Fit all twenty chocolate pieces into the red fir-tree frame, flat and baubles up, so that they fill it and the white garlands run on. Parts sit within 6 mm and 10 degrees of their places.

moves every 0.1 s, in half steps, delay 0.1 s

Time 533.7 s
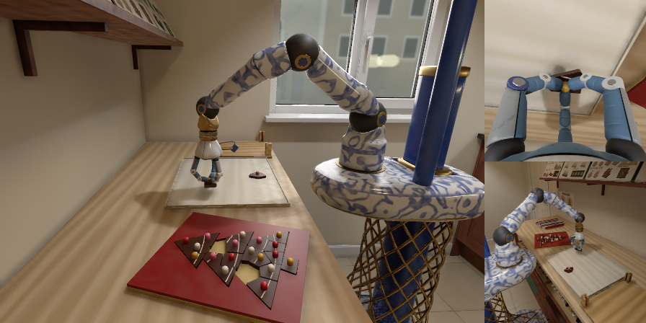C519 R473596477500600500470500405010t500487632i512507632m489506632e538493453

R520490386500518500500m505498497e538498440
R520498384500520498500e536504442
R520500384500520498500e534508446
R520500384500520500500e534512448
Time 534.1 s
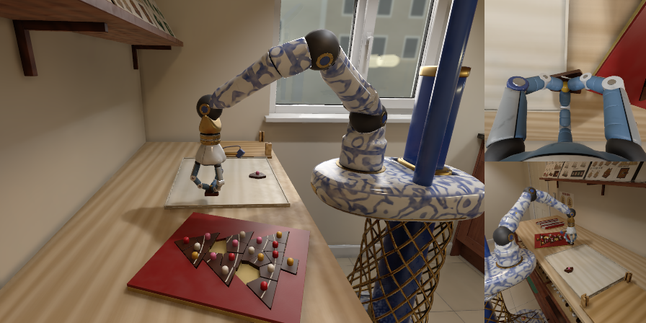C519 R477593452500600500457500410010t500487632i511506632m489506632e546492439

R522500384500520500500e534516450
R520500384498520500500e532520452
R520500386498520500500i496496497
R518500388500518500500
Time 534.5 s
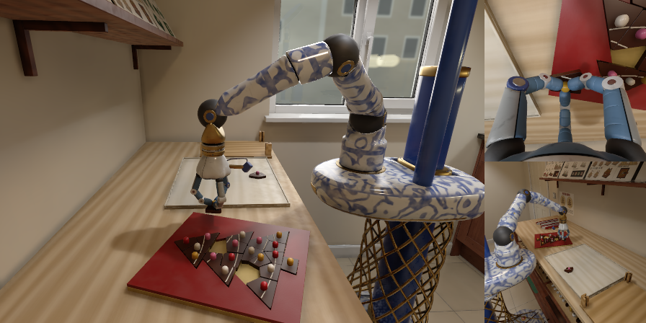C519 R481594426500600500443500418010t500487632i511506632m489506632e554496428

R518500392500514498500
R516502406498512500500
R514504426498510500500e512526474
R508512454
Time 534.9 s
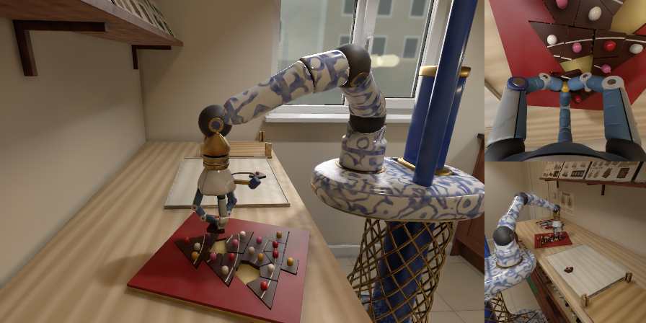C519 R485594403500600501435500424010t500487632i512506632m489506632e559501420

R502522476498502500500
R500516492
hold
hold
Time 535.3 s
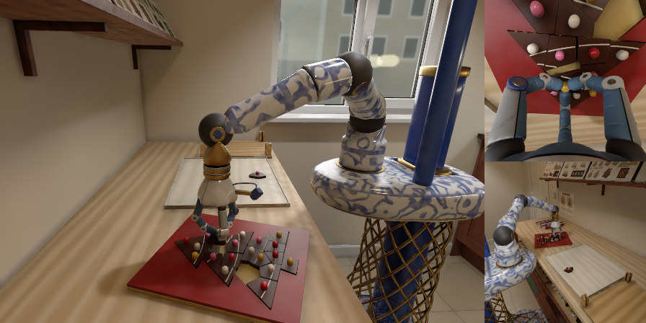C519 R485597398500600500434500425010t500487632i512506632m489506632e559506417

hold
R500508500502498498500
R500518500502496496500
R500520500
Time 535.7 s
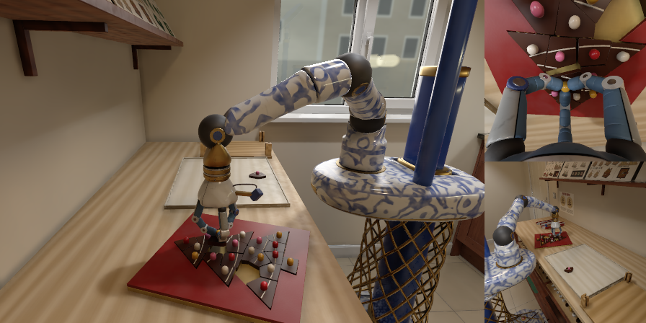C519 R485598398501600501434501425010t500487632i512506632m489506632e559506417

R500514500
R502512500
R500512500
R500512500
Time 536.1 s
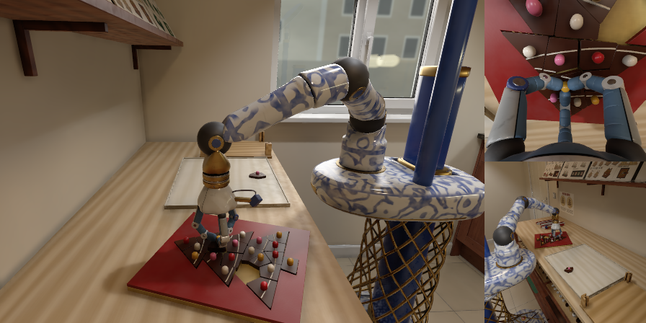C519 R485602398502600501435502424010t500487632i512506632m489506632e558508417

R500512502i497498498m503498498
Rt500501499i499499499m501499499
Rt500499500i501500500m499500500
Rt500498500i501500500m499501500
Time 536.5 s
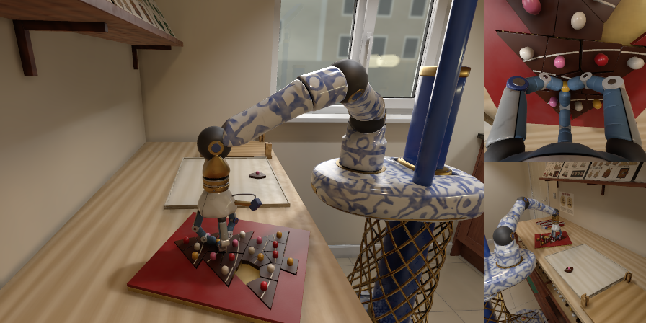C519 R485604399502600501435502424011t500487632i512506632m488506632e557510417

Rt500498500i502501500m498501500
Rt500498500m498501500
hold
Rt500499500m499501500
Rt500499500i500501500
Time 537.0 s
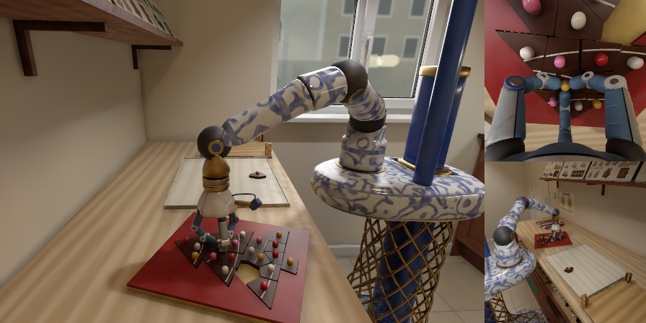C519 R485604399502600501435502424016t500484632i514507632m486508632e557510417

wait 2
R502476502t500499500i501501500m499501500
R504452510
R512452544t500499500e518458510
R520464578500498500500
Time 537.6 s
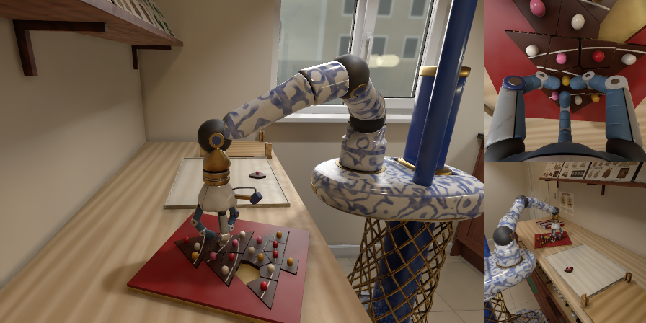C519 R486599399502600501435502424018t500483632i515508632m485508632e558506418

R524478600
R528490612502498500500
R530498616502498500500e508454530
R530500616502496500500e504460532
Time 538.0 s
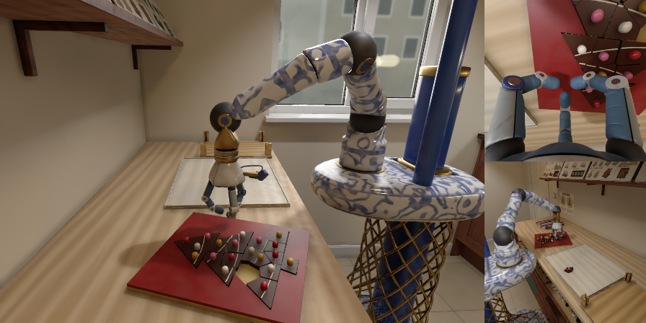C519 R491594420501600500436501423019t500482632i515509632m485509632e562493424

R528500616e498462538
R528500616502498500500e494464542
R528498616500498500500e490468546
R528498614500496500500e488470548
